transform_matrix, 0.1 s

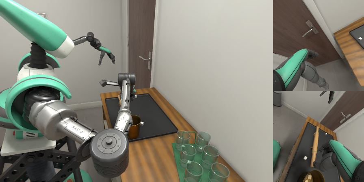R 417 -105 938, 0 -1 -100, 46 89 -1, 17, tips 15 25 125, 15 69 126, 6 44 74, -10 40 66, -21 39 60. L 504 417 1022, 0 0 -100, -100 -7 0, 96, tips 15 12 123, 21 -104 125, 4 -107 126, -13 -107 122, -28 -103 103. Base. Camera 117 -775 1387, 43 79 -44, 88 -47 2
right matrix: -0.889 0.458 -0.002 0.417 0.458 0.889 -0.009 -0.105 -0.002 -0.009 -1.000 0.938; gripper: 0.017; thumb: 0.015 0.025 0.125; index: 0.015 0.069 0.126; middle: 0.006 0.044 0.074; ring: -0.010 0.040 0.066; little: -0.021 0.039 0.060
left matrix: 0.067 -0.998 -0.002 0.504 -0.998 -0.067 -0.003 0.417 0.002 0.002 -1.000 1.022; gripper: 0.096; thumb: 0.015 0.012 0.123; index: 0.021 -0.104 0.125; middle: 0.004 -0.107 0.126; ring: -0.013 -0.107 0.122; little: -0.028 -0.103 0.103
base: 0.000 0.000 0.000

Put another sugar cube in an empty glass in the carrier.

right matrix: -0.896 0.445 0.000 0.414 0.445 0.896 -0.008 -0.095 -0.003 -0.007 -1.000 0.888; ring: -0.010 0.040 0.065; little: -0.021 0.040 0.059
left matrix: 0.067 -0.998 -0.002 0.504 -0.998 -0.067 -0.003 0.416 0.003 0.002 -1.000 1.022; index: 0.021 -0.106 0.124; little: -0.028 -0.105 0.103
